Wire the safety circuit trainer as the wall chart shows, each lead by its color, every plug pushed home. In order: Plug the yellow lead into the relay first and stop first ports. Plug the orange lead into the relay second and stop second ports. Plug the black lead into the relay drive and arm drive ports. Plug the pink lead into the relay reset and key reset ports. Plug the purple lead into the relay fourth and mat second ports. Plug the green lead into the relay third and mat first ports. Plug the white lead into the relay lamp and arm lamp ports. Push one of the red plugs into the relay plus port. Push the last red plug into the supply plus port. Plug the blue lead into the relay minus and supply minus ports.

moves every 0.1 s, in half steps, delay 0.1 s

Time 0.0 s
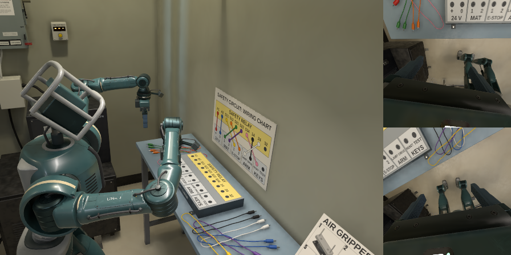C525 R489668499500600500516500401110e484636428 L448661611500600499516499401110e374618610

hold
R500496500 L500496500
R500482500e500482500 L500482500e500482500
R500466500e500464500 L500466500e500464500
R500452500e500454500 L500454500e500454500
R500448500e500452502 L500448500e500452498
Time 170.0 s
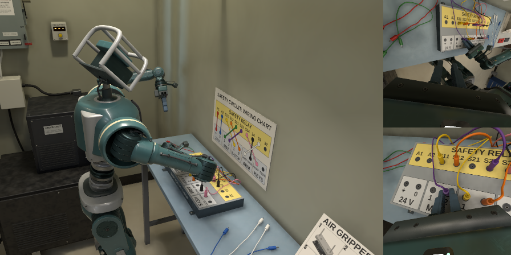C525 R503716592545574550574500433012e519659503 L472660651520585451513448416021e387628670

R498526498e497504504
Re497502504
hold
hold
hold
R500510498497500504514
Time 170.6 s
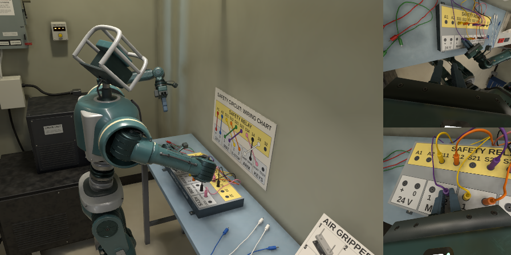C525 R503717592546573550574500433012e518660503 L472660651520585451513448416021e387628670

R498502498497500504509
R500494500
hold
hold
hold
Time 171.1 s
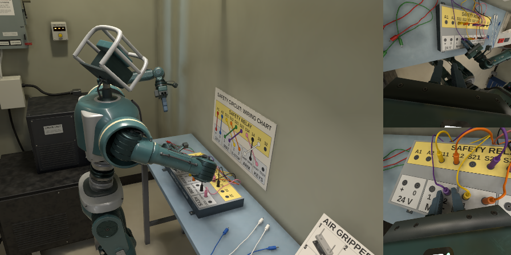C525 R502717592544575550574500433021e518660503 L472660651520585451513448416021e387628670

hold
L501512504502502502500
L502538513507506509500
L502574525515512519500
L499608538524520528500
L490636547530530538500e572522508
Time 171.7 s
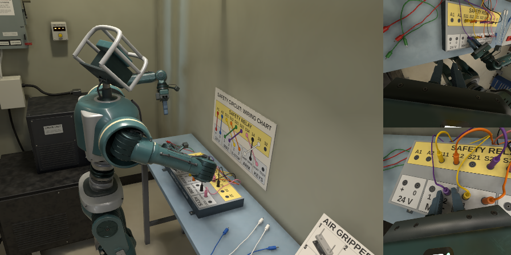C525 R502717592544575549574500433021e518660503 L472669654512588455512454412021e391629670

L477650553535538547500e583526504
L461650560538544553500e587534499
L453636563539548557500e591540491
L453610563539550557500
L458584558536550553500
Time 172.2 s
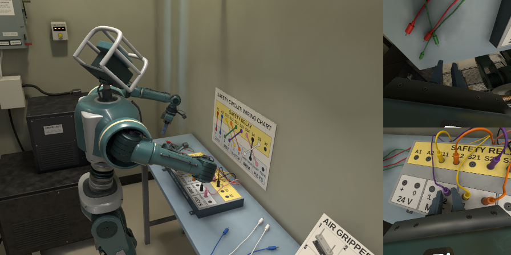C525 R502717592544575549574500433021e519660503 L465706669461591489492484402021e413638671

R500502500 L467558551531544546500
L479534541526536537500
L489518527518524525500
L496508513508512512500
L497502504504504503500
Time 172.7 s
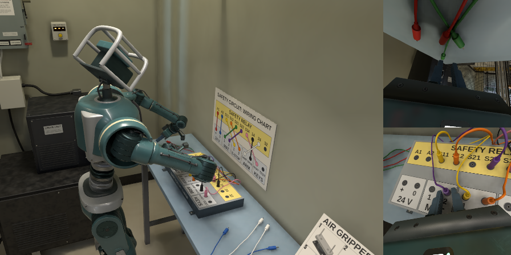C525 R502717592544575549574500433021e519660503 L458721680433568529460499408021e428646666

hold
L500500500
hold
L497502504
L488506508500498500500
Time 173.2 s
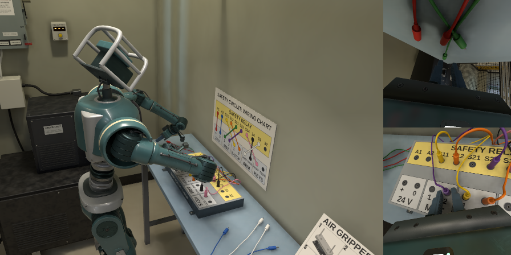C525 R502717592544575549574500433021e519660503 L457721681432567531458500409021e429647666

L479512515
L470518521498496500500
L470520523
L475520518500498500500
L480520511
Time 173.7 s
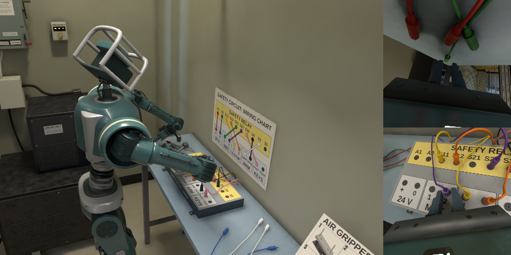C525 R502717592544575549574500433021e519660503 L451725686432567529461500408021e425647667

L486522508
L491520505
L493516503
L496508501
hold
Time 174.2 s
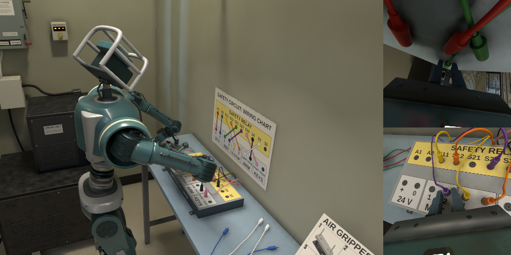C525 R502717592544575549574500433021e519660503 L448730687432567529461500408021e424649666

hold
L498504500500498500479
hold
hold
L499504504
hold
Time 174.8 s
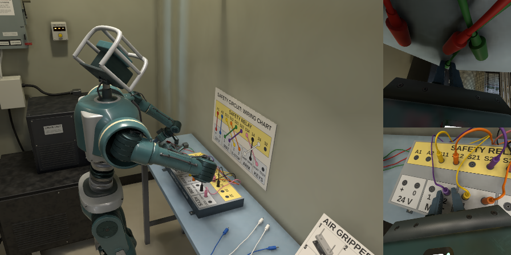C525 R502717592544575550574500433021e519660503 L448730687431567528462500408012e424650666

hold
hold
hold
R496494497 L500498502
R491484492 L500488502
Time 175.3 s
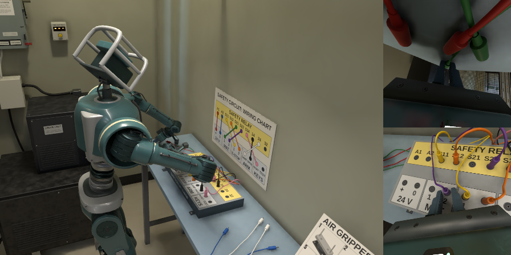C525 R502717592544575550574500433021e519660503 L448730687431567528462500408012e424650666

R486466485 L502470500501500496500
R483448481498502500500e510474500 L505454497499500492500
R483426481496504501500e513462506 L509436495500500488500
R484408485495504503515e517454507 L513422494500500486500
R491398484495504505500e515450509 L518410491501500480500
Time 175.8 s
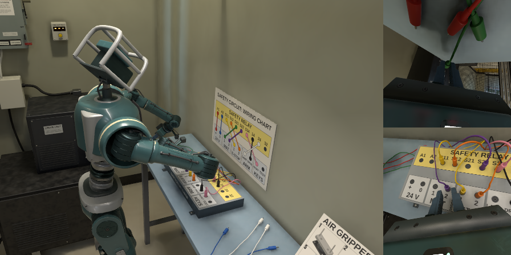C525 R499705588545576548573500432021e521655503 L449720687435571529461502408012e419644669

R495394481495506505500e515444507 L520402489502500476500
R501396470495506505500 L522398490500500474500
R504398462495506505500 L524396490501500472500
R509404459493506503500 L524396488503500472500
R509412459493504503500 L526396488503500472500
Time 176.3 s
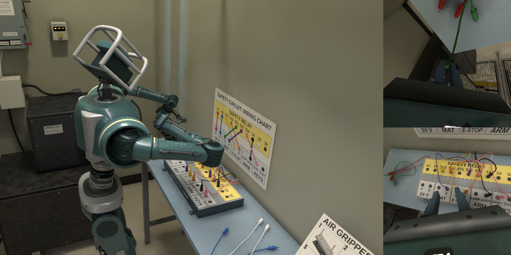C525 R498677581543580543570500429036e525641502 L454694684454583530463512408012e406633672

R508432467495504503500e507456481 L526396490501500472500
R506456479e507456481 L526396490501500470500
R504480490e501470492 L524398490501502470500
R502494498 L524396490501502472500
L526396490501500472500e496470497
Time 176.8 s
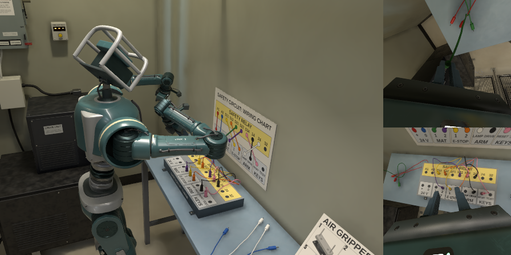C525 R500662573543582539568499427036e526630498 L461665681479592532467524409012e399626671

L528396489503500470500e496464497
L526396488503500470500e496466497
L524396490501500472500e503466496
L526396490499500471500e507470497
R500500500 L528394491501502470500e511468496
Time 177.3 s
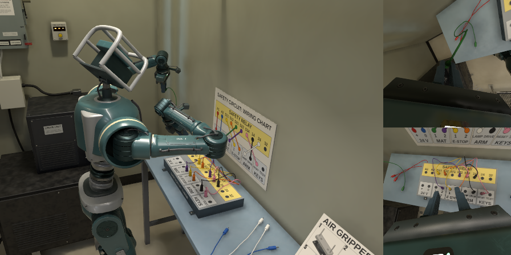C525 R500662574543582539568499427036e526629498 L468637678504594534475534409012e398618671

L526396490501502470500e515466494
L526394490501500470500
L526396490499500469500
L526398490499502469500e512458490
L526396490501502470500e510456488
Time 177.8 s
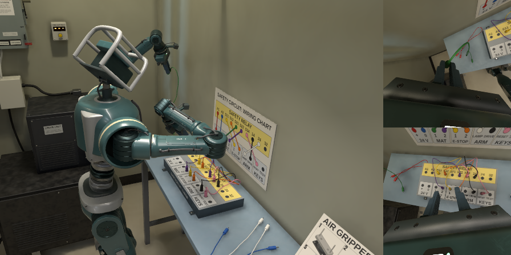C525 R500662574543582539568499427036e526629498 L475608676530589533484539409012e403609669

L526392490501500470500e519454485
L526394490501500470500e523456484
L526394490499500469500
L526394490499500469500
L526396490501500470500
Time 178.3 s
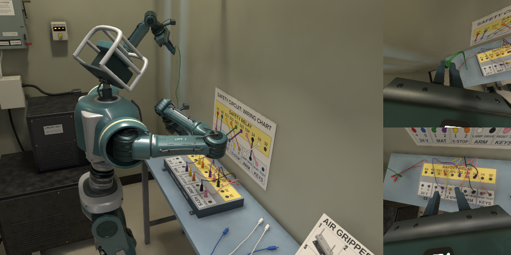C525 R500662574543582539568499427036e526630498 L482579673554578533495542409012e408597665

L526398490501502470500
L524402490501502472500
L519416493502500478500e515460474
L517434495501500482500
L511454496500500486500
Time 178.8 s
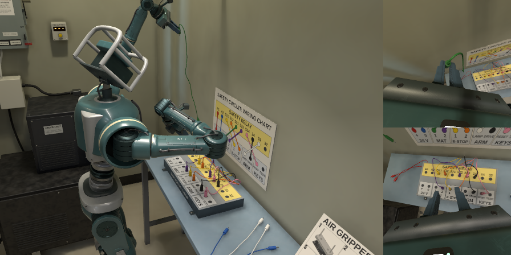C525 R500661574543582539568499427036e526629498 L489553670572562532504542409012e414586659

L507470497500500490500
L504484499501500494500
hold
hold
hold
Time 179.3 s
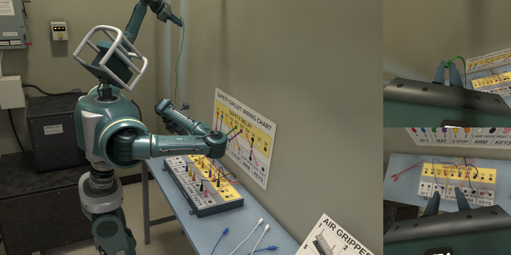C525 R500662574543582539568499427036e526629498 L490545669577556532507542409012e416583656

hold
hold
hold
L501500492498500500500
L503500482496502499500
